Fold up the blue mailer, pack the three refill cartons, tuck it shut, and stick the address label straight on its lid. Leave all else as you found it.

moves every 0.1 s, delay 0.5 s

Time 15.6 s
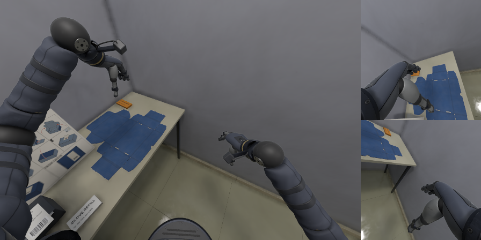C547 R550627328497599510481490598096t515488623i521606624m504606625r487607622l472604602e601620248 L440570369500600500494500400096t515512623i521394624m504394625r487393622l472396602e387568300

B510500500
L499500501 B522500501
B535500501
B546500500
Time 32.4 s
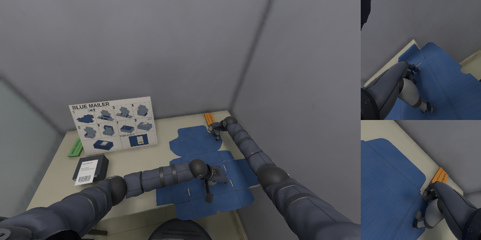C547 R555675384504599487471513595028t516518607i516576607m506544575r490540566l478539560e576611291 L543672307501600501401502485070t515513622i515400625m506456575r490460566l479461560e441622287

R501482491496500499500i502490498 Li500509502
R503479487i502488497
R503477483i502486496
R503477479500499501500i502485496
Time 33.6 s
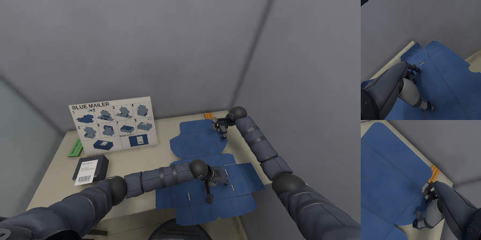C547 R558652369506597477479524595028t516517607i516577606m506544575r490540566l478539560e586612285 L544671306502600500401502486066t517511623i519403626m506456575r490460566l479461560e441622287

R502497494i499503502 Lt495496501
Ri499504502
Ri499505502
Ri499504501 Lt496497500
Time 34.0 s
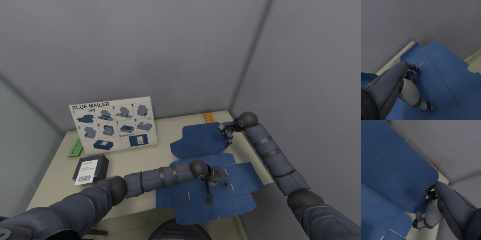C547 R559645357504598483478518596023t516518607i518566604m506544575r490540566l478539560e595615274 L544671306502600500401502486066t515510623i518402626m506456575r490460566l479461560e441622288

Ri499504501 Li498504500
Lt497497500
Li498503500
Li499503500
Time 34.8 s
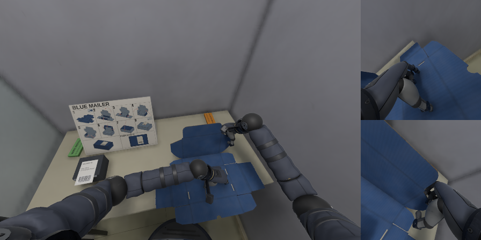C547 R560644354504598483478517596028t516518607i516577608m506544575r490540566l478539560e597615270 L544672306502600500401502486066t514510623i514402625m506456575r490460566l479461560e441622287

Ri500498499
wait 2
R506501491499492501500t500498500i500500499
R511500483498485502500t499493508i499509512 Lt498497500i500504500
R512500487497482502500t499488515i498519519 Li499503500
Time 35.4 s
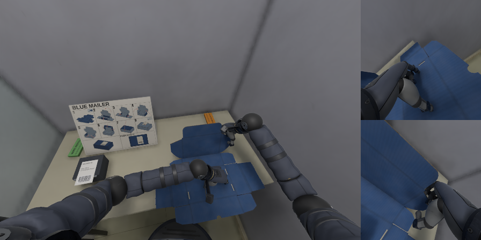C547 R560644354504598483478517596028t516518607i516577608m506544575r490540566l478539560e597615270 L544671306502600500401502486066t515510623i514402626m506456575r490460566l479461560e441622287

R509500496497480502500t499479516i500519516
R507498502497480502500t500478509i503508506
R506498503496480501500t502484502i504501500 Li499504501
R506497503496479501500t500492499i503499500 Li500505502
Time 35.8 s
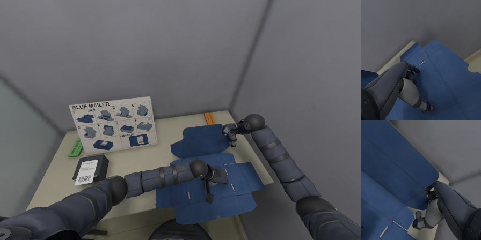C547 R561643351504598483470518594029t516517607i516578607m506544575r490540566l478539560e599615269 L544671306501600500401501485066t515510623i515402626m506456575r490460566l479461560e442622287

R506497504497479501500 Li500506502
R506497506497480501500
R506497507496480500500t499499500
R506497507497480500500i500498501 Li499504500
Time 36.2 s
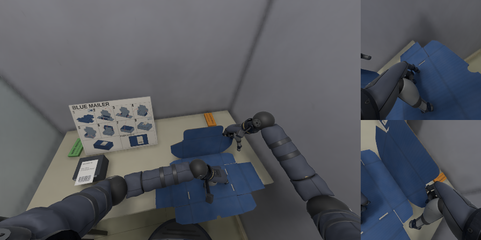C547 R565642349508598480444521580063t515493624i516599626m506544575r490540566l478539560e604611269 L544672306501600500401501485066t515510622i515401625m506456575r490460566l479461560e441622287

R506497507497480500500i499497501 Lt498497501i499503500
R505499507497480500500 Li499502500
R505501507497480499500i499496501
R505502508497480499500i499497500
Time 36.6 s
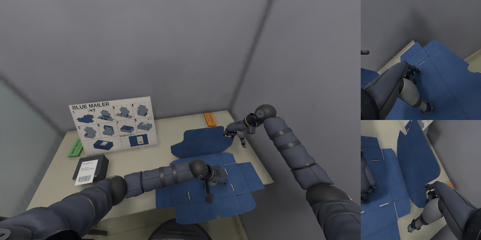C547 R568641350513597478422524558068t515488623i517600625m506544575r490540566l478539560e605606275 L543671307501600500401501485066t515510622i515402626m506456575r490460566l479461560e441622287

R504501508497480499500
R503501509497480498500i500499500 Lt498498500
R503501509497480498500
R502502509497480498500
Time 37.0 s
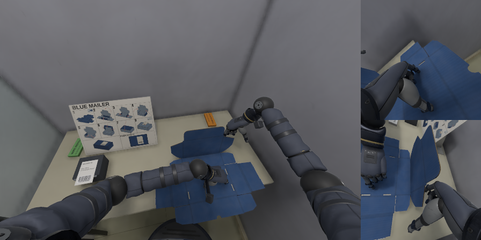C547 R570639353520596479408526530069t515488623i516599626m506544575r490540566l478539560e602602283 L544671307502600500401502485066t515510623i515402626m506456575r490460566l479461560e441622287

R501503509498481498500i501498501
R497506506499488499500i501497501
R492512502
R486519500 Li499503500
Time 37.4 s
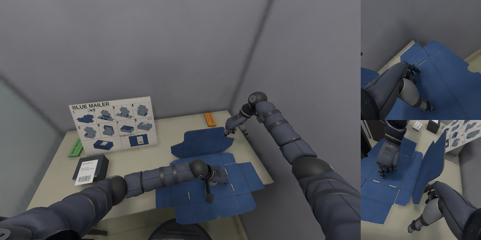C547 R571639356529594482404529500068t515488623i515597625m506544575r490540566l478539560e598597292 L544671307501600500401501485066t515510623i515401626m506456575r490460566l479461560e441622287

R482524500i501501500
R479527500
R479527500499500500500i500504499 Li499504501
R481527498i499508498 Li500506501
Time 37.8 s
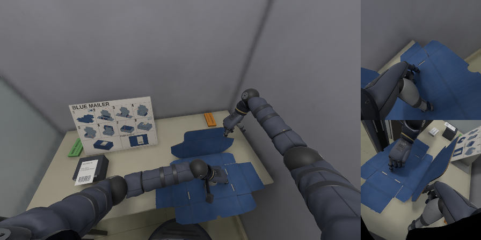C547 R571641359534593486407531479067t515488623i515595626m506544575r490540566l478539560e593593298 L544671306501600500401501485066t515510623i515401626m506456575r490460566l479461560e442622287

R483527495499500499500i499509498 Li500506502
R485526495498501499500
R488523496i500503499 Li500507501
R493519497 Li499506501
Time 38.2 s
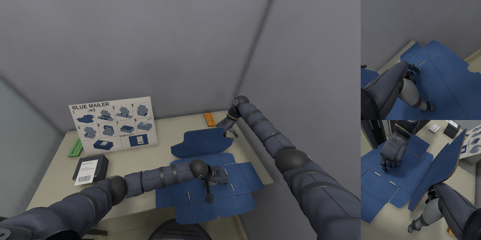C547 R562651358534593486407531479067t515488623i516596626m506544575r490540566l478539560e587596299 L543672307501600500401501485066t515510623i515401625m506456575r490460566l479461560e441622287

R497514496
R500506493 L496512502
R502500491
R502493491
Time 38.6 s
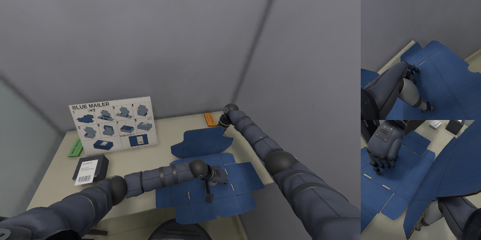C547 R555662356535592483407531479071t515488623i515604624m506544575r490540566l478539560e581600299 L544671307502600500401502485066t516510623i516402626m506456575r490460566l479461560e441622287

R502488492
R502486491t501500500
R502486490501499501500i504500500 L496512502502499502500
R503486488503498501500i505500501 L496511501506499503500t497497500
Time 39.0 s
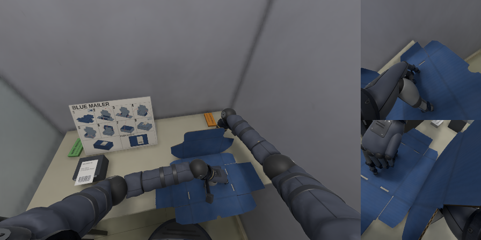C547 R554666353535592483407531479073t515488623i515606624m506544575r490540566l478539560e580603297 L544671307502600500401502485066t515510623i515402626m506456575r490460566l479461560e442622287

R503488486504497501500i507501501 L496511500511500504500i499505501
R505490484505496501500t499500500 L496512500514500504500
R505493482506496502500i508501500 L496512500515499504500
R505497480506496501500i509501501 L496512501515499504500i499505501
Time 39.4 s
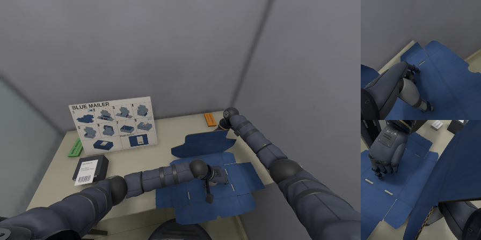C547 R554661350535592484407531480072t515488623i511605623m506544575r490540566l478539560e585604293 L544671306502600500401502485066t516511623i516402626m506456575r490460566l479461560e441622287

R505500479505496501500 L496511502516499504500i499505501e500506490
R506504479503496500500i510502500 L496511502516499504500i500504501
R505505480501495500500i509502500 L496511503516499504500
R505504482497495501500 L497510503516500504500
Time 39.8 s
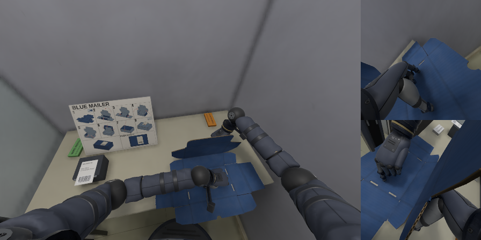C547 R555655345533594493407531481072t515488623i512605623m506544575r490540566l478539560e592606287 L544671306499599517401502486066t516510622i515402626m506456575r490460566l479461560e442623285

R505504485495496501500i504503499 L497510502515500504500i501504501
R504503491496497501500i504503499 L497509503509499503500t502498501i502503501
Ri503503499 Lt503499501
Ri503504499 Lt504499501
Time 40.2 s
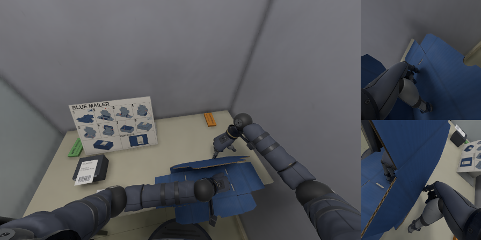C547 R556653337530595502407530480072t515488623i518604624m506544575r490540566l478539560e600608278 L543671306495592539401501485066t513510622i514402626m506456575r490460566l479461560e442626280

Lt505499500i503502500
Ri502504499 Lt506499500
R501502499498499500500 L496507503500499502500i504501500
R501504494494499500500i501503499 L497508503503499502500t507499501
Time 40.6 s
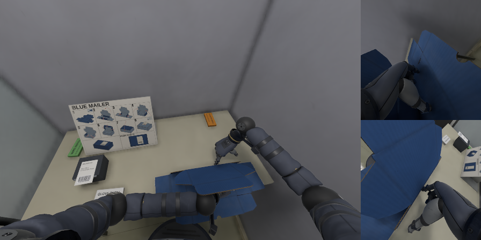C547 R557654332528596499407527475072t515488623i519604625m506544575r490540566l478539560e602609274 L543672306493584554401502486065t511509622i513401625m506456575r490460566l479461560e443628275

R502507488490498499500i500503499 L497508502505499502500i504503502
R502509486489498498500 L497508502504499502500t507499501i503504502
R502511487490498498500i502504499 Li503504501
R501512488491498498500 Lt507500500i503504501
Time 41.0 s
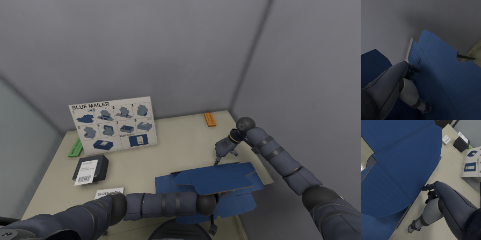C547 R557654332528596499407527475072t515488623i518606624m506544575r490540566l478539560e603609274 L543672306493584554401501486066t512509622i514400625m506456575r490460566l479461560e443628275

R501512489492497498500 Lt508500500
R501512490493497498500
R501514491494497497500i506505499 Lt508499500
R501515491496497497500i507505499 Li503504501
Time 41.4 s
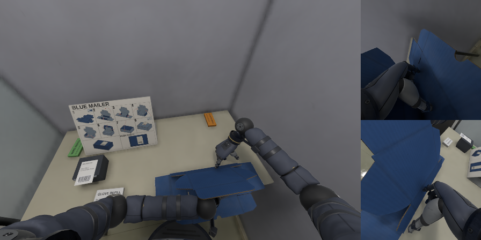C547 R558657327529595488408525471072t515488623i514605624m506544575r490540566l478539560e601609275 L543672306493580559401502486065t513509623i515401626m506456575r490460566l479461560e443629274

R501515492497496497500i508505499 Lt507499500
Ri509506499
R501512493498497496500i510506499 Lt506499500
Lt505498500
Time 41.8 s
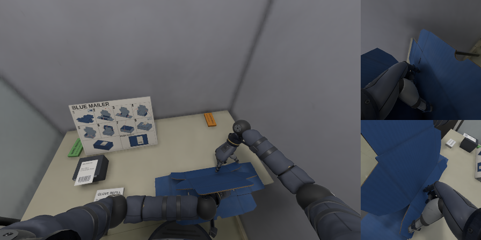C547 R558660324530593479408523468072t515488623i512604624m506544575r490540566l478539560e600610276 L544672306493580559401501486066t514510623i515401626m506456575r490460566l479461560e443629274

Ri511506499 Li503505501
Ll499499501
Ri511506499
Ri511506499 Li503506502
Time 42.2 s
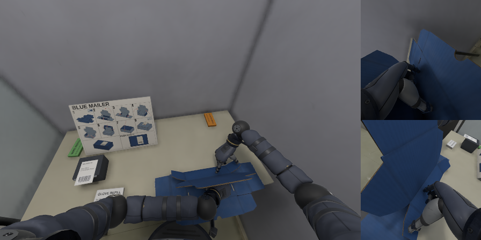C547 R558661324530593477408521466072t515488623i512604624m506544575r490540566l478539560e599610276 L544672306493580560401501486066t514510622i515401625m506456575r490460566l479461559e443629274

Li503507502
Ri512506498 Lt505498501
hold
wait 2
Ri511505499
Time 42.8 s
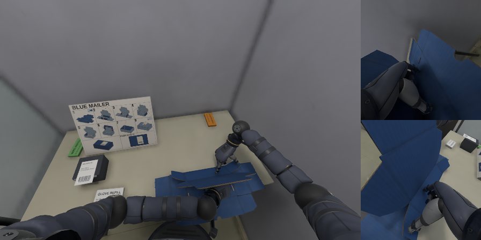C547 R558661324529593477408521467072t515488623i514605624m506544575r490540566l478539560e599610276 L544672305493580560401501486067t514510622i515401625m506456575r490460566l479461560e443629274

hold
hold
Ri511505499
Li504507502
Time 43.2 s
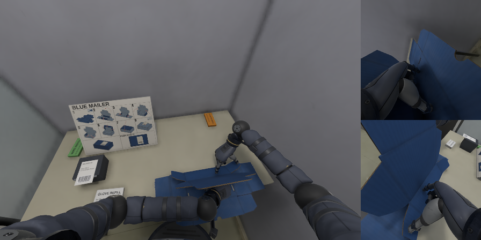C547 R558661324529593477408521468072t515488623i515606623m506544575r490540566l478539560e599610276 L544671305493580560401502486066t514510622i515402626m506456575r490460566l479461560e443629274

Ri511503499 Ll500500501
Ri511501500
Ri511500501
Ri511498502 Li503506501
Ri510496502
Ri510495502 Li503505501l499500500
Ri510494502
Ri509493503
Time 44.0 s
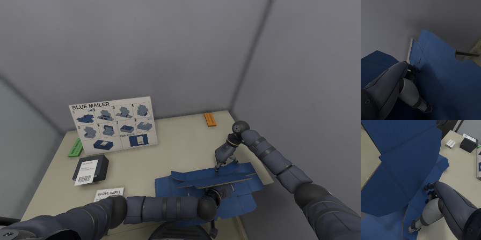C547 R558661324529593477408521467072t515488623i515605623m506544575r490540566l478539560e599610276 L544671305493580560401502486066t515511622i516402626m506456575r490460566l479461560e444629274

Ri509492503
Ri509491503 Li503506501
Ri509491503 Li503507502
Ri509490503 Li502507502
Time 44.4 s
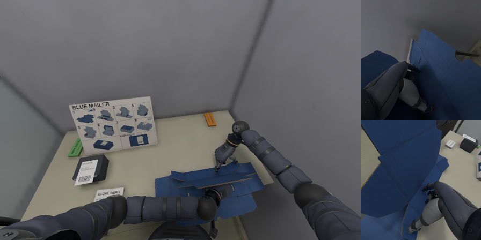C547 R558661324529593477408521467071t515488623i516603624m506544575r490540566l478539560e599610276 L544671305493580559401502486066t515510622i516402626m506456575r490460566l479461560e444629274

Ri508490503
hold
hold
Li502506501
Ri508491502
